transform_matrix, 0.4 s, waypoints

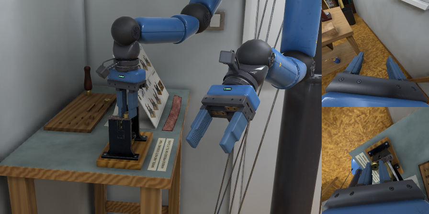R 531 145 160, -1 0 -100, 77 -64 0, 22. L 432 532 231, 61 55 -57, 55 -81 -18, 66. Base. Camera 660 1135 514, -21 -92 -32, -98 22 1
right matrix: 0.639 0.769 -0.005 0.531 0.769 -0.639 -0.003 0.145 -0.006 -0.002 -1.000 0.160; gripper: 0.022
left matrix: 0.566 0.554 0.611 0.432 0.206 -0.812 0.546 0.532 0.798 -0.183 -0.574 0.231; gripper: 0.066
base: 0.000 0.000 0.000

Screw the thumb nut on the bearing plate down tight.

right matrix: 0.625 0.780 -0.005 0.532 0.780 -0.625 -0.003 0.146 -0.006 -0.002 -1.000 0.159; gripper: 0.033
